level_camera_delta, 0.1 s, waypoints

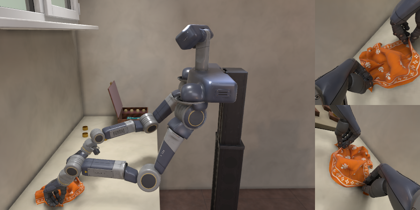R -427 717 1083, -10 99 -5, -88 -11 -46, 0, tips 15 36 125, 21 50 125, 4 50 127, -13 47 122, -27 48 110. L -439 719 902, -2 100 1, 96 2 -28, 0, tips 16 -36 125, 22 -49 125, 5 -47 125, -13 -47 122, -27 -49 110. Base. Camera 1542, 0 29 96, 100 0 0

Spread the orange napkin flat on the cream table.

R501489501500499500500t506543476i497477488m501485492r500501500l500500500 L501489499499501499500t504459477i496523487m500512493r500500500l499499500 B500500500
